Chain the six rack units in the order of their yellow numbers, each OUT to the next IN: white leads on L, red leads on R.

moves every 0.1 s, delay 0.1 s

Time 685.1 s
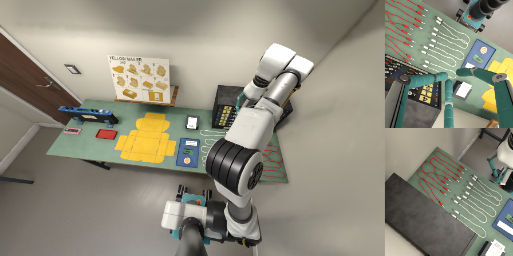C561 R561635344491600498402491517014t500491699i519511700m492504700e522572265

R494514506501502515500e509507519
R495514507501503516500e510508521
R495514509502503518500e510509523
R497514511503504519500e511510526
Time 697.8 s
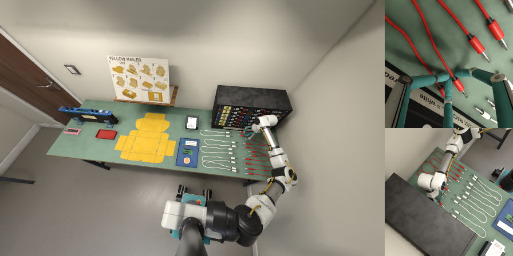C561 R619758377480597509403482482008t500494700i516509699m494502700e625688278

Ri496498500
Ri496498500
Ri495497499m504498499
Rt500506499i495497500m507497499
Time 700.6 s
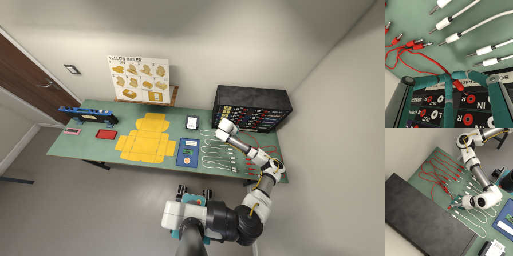C561 R593739371553582520462502593001t500497700i510506700m495503701e615691289

hold
hold
hold
hold
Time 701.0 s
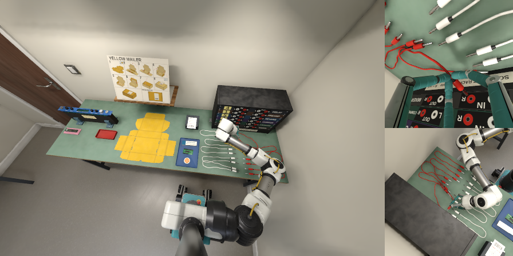C561 R593739371553582520462502592001t500497700i510506700m495503701e615691289

R498500502502499500500
R498500504504498499500
R499500507505498499500
R500499509
R500499510
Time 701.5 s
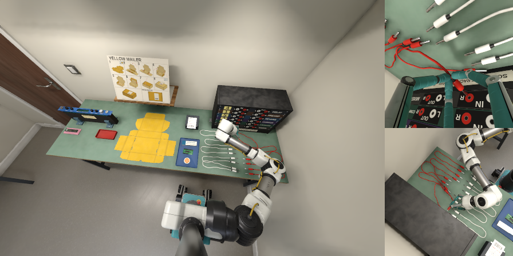C561 R593739372553582522461500592001t500497700i510506700m495503701e615691288

R500499510
R499499507
hold
R499498501
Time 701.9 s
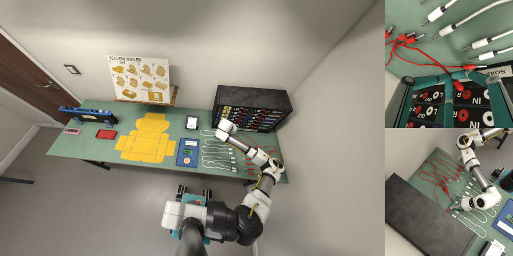C561 R593739375553581525460498592001t500497700i510506700m495503701e615691289

hold
Ri485490493m519490491
hold
R499499501
R500499505t500514494i484490493m519489491
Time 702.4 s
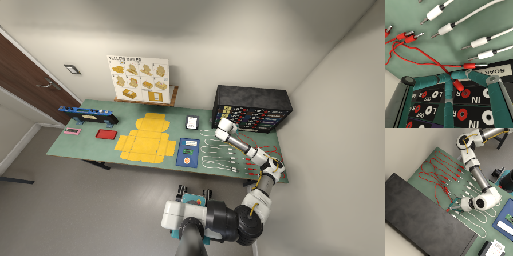C561 R593739376553581525460498592001t500497700i510506700m495503701e614691290

R501499507502499501500
R501499506507496503500i483489493m520489490
R503499503513493506500t500516493i481489492m522488489
R504500499519490509500t500519492i478488490m525487488
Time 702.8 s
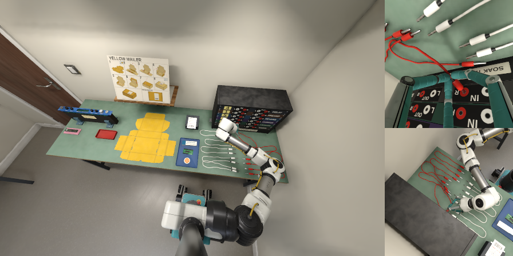C561 R594739378551581528458495591001t500497700i510506699m495502701e615691289

R504500496524488511500t500521491i476486489m528485486
R504500494527488512500t500523489i473484486m530483483
R504501494529488512500t500526488i470482484m533482481
R504501495529489513500i469482484m534481481
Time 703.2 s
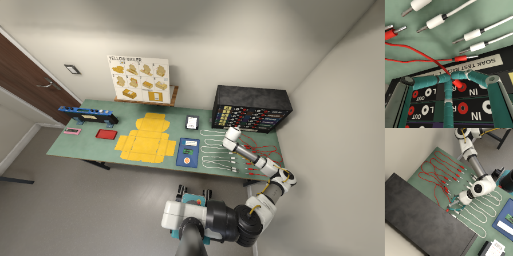C561 R595740379538576553451468581000t500497699i509506699m495502700e625693275

R503502496530490513500
R503502497530492513500t500523490i473484487m530484484
R502503497531493513500t500517493i480488491m524487488e515502444
R502503498531495512500t500512496i487492495m517491493
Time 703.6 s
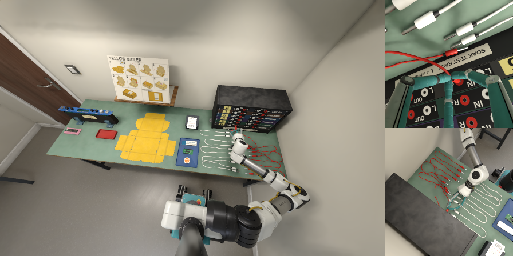C560 R595740379522559577450439561000t500498699i509506699m495502701e634694255

R501505498532496513500t500508498i491495497m512493495
R500506499532497513500m512493495
R499507500530497512500t500509497
R498508500527498511500i489496496
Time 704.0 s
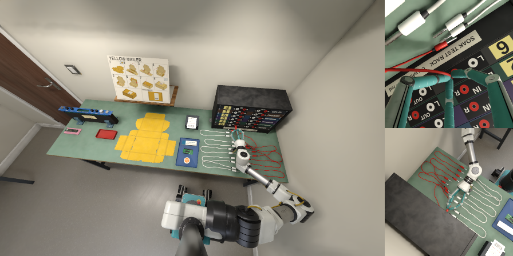C560 R595740379513533594459416535002t500497700i512504700m496504701e635697241

R498507502520499508500
R499504505513500505500
R500500508
R500498512
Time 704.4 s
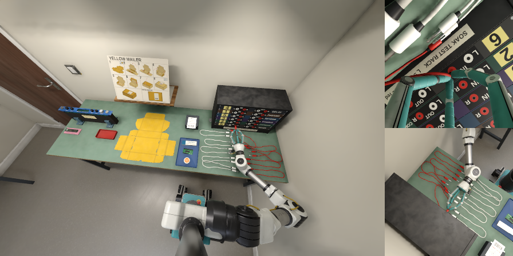C560 R594741379510515598466408517001t500497699i511505700m496504701e631706235

R501497515
R501497517e497502511
R501497519t500510497i487494497m513491494
R500498516t500511496i486494496m514490493
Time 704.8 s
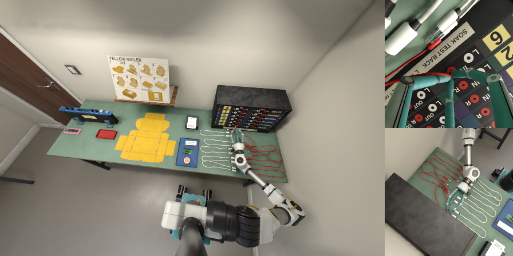C560 R595741383510512599467407515002t500497699i512505699m496504701e630708236

R499497512t500512496i485493496m515489493
Rt500513496i483492495m517489492
Rt500514495i482491494m518488491
Rt500515494i481491494m519487490
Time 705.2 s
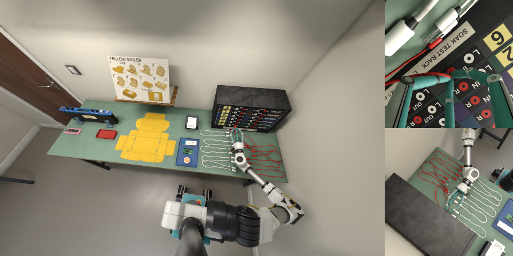C560 R594741384510512599467407515001t500497699i512505698m496504701e630708239

Rt500517493i479490493m521486489
Ri478489492m522486488
R499498510t500518493
R498498504t500511495i483492495m515490492
R498497497500500501500t500499499i493498499m502497497
R499495490497499501500t500490500i500502501m493502499
R500492484492499501500t500490501m492503500
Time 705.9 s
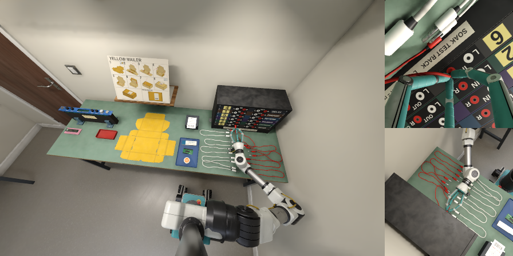C560 R594741383510513599467407515003t500495699i512504698m496503700e630708238

R504486478485498502500t500490501i500503501
R509480475480497501500t500493501
R510478479478496496500
R509480484478496489500t500501500
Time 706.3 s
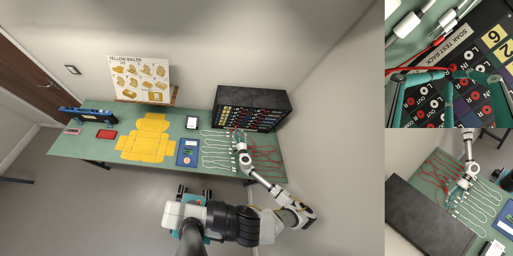C561 R597738376507528596468410529016t500483700i512507700m489506700e636698234

R509482490477495481500t500503500
R509484494474493476500
R508489498471490473500
R506497501469486472500
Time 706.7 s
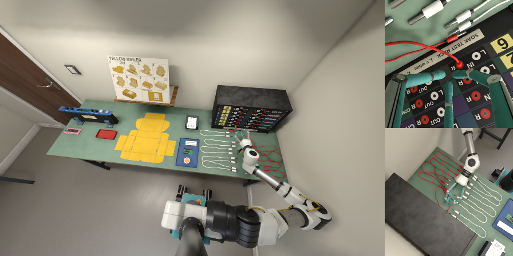C561 R600734373510549586450427547015t500486700i512507700m489506700e641684235

R504506502467482473500
R506513503466479475500
R512516505466475478500
R520516508467472481500
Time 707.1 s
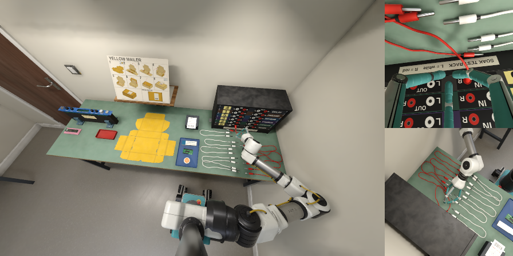C561 R603737373513573567424464554015t500486700i512507700m489506700e641679245

R527514510469470485500
R532511513471469489500
R532509513474470494500
R528507512478473497500
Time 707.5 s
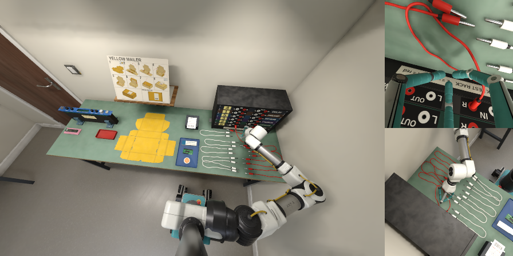C561 R612743375509590543406494534015t500486700i512507700m489506700e639676257

R520506509484477499500
R513505506488482500500
R507503503493488500500
hold
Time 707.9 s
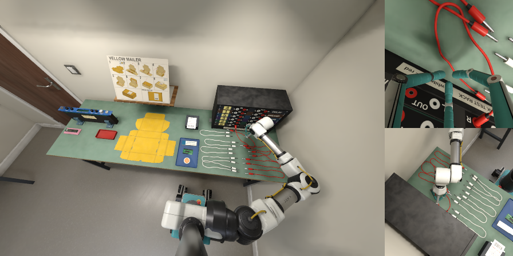C561 R618746376501596527401499510015t500486700i512507700m489506700e636674266

hold
R499499499
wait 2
Rt500505500i507504500m504498500
hold
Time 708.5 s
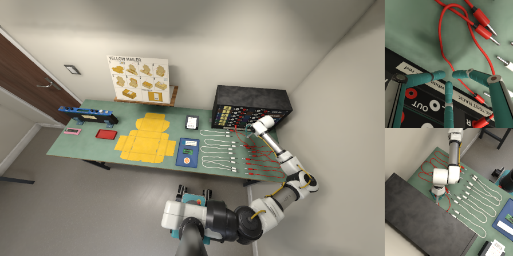C561 R619747377501597525400499507015t500486700i512507700m489506700e635674268

hold
hold
Rt500501500
hold
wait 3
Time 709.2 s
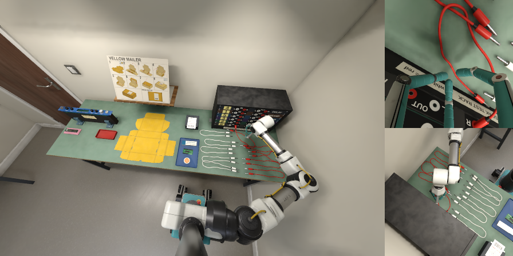C561 R619747377501597525400499507013t500492700i519511700m492504700e635674268

R498503500500501500500e500499500
R497508500500502500500
R497514502
R497518503500502500500
R498519504
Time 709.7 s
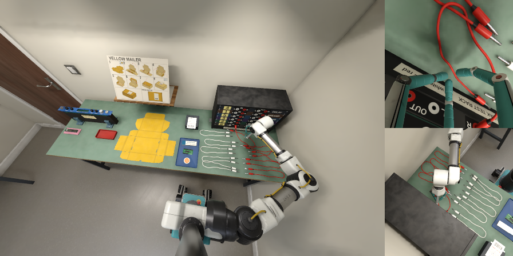C561 R619748377501597525400499508013t500492700i519511700m492504700e635674268

R499519504
R500516504500501500500
R499513503
R499509502
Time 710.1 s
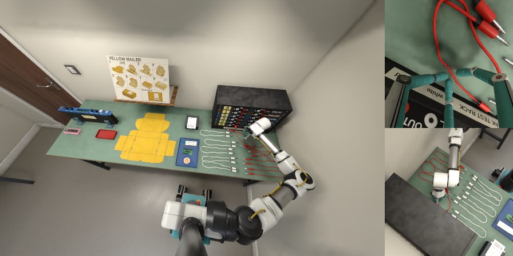C561 R619755378501597525400499509013t500492700i519511700m492504700e633676270

R499504500
Ri501500500
hold
Ri502500501
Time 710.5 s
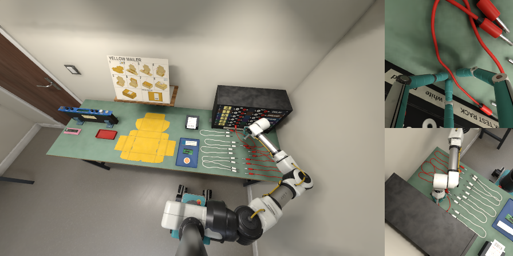C561 R619757379501597525400498510013t500492700i518511699m492504700e633677271

Ri503500502
Rt500505500i497498501m505497500
R499501498
Rt500505500i496498501m505497500
R499502499i496498500
Ri497498500
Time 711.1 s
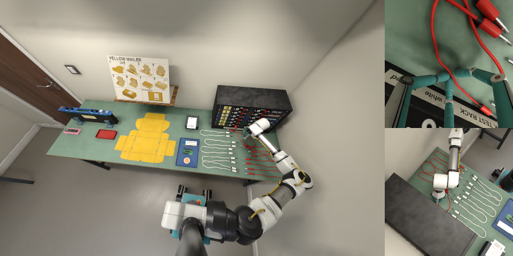C561 R619758379501597525400498510007t500495700i516510699m495504701e633677271

Ri497497500
R499501499i497498501
Ri498498501
Ri497498501
